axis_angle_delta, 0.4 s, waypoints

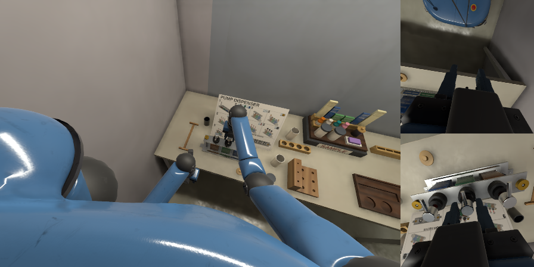R 566 -5 990, 0 0 -100, 1 100 0, 35. L 286 139 965, 0 0 -100, -1 100 0, 40. Base. Head 18 58. Camera 96 21 1751, 50 16 -85, 31 -95 0

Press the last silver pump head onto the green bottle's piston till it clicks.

right position: 0.0 0.0 3.1
left position: 0.0 0.0 0.0
base: 0.0 0.0 0.0
head: -0.1 0.0
